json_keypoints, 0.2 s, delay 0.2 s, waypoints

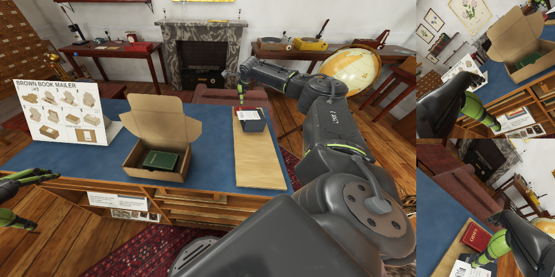R 589 -563 981, -7 -9 -99, 82 -58 -1, 96, tips 15 -10 124, 21 99 126, 4 103 125, -13 104 122, -28 102 103. L 411 250 1032, 30 -16 -94, -81 49 -34, 96, tips 15 12 123, 21 -106 124, 4 -106 126, -13 -107 121, -28 -104 102. Base. Head -31 47. Camera 85 -38 1391, 58 -36 -73, -52 -85 0
{"right": {"points": [598.0, -552.3, 1099.8, 542.0, -529.0, 981.2, 636.7, -596.0, 980.0], "thumb": [14.6, -9.8, 123.8], "index": [20.6, 99.3, 126.2], "middle": [4.2, 103.4, 125.1], "ring": [-13.0, 103.6, 121.8], "little": [-27.9, 102.5, 103.2]}, "left": {"points": [375.1, 269.5, 1144.9, 364.2, 278.1, 1012.4, 457.6, 221.7, 1051.7], "thumb": [15.3, 11.9, 123.1], "index": [21.1, -105.5, 124.3], "middle": [4.0, -105.8, 125.5], "ring": [-12.6, -106.8, 121.5], "little": [-27.8, -104.4, 102.2]}, "base": [0.0, 0.0, 0.000], "head": [-0.549, 0.819]}

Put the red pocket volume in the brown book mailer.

{"right": {"points": [620.0, -569.7, 1098.7, 565.4, -550.2, 978.7, 660.1, -616.9, 980.7], "thumb": [14.5, -10.4, 123.9], "index": [20.8, 104.1, 125.0], "middle": [4.2, 103.2, 125.1], "ring": [-12.9, 103.8, 121.7], "little": [-27.8, 102.2, 103.7]}, "left": {"points": [374.8, 270.3, 1144.9, 363.6, 278.9, 1012.4, 457.0, 222.5, 1051.5], "thumb": [15.1, 11.4, 123.4], "index": [21.1, -105.9, 124.0], "middle": [3.9, -106.0, 125.5], "ring": [-12.5, -106.7, 121.4], "little": [-28.1, -104.3, 102.0]}, "base": [0.1, -0.4, 0.000], "head": [-0.546, 0.819]}
